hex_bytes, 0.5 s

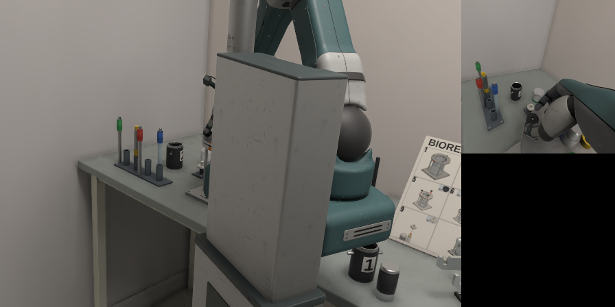R -37 381 1354, -47 88 9, 16 -1 99, 19, tips 15 23 125, 16 71 125, 6 44 74. Base. Camera 596, 2 32 95, 100 -7 0

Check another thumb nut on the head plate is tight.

7E589C6087C55674D3CE6800800800800800800800800800800800800
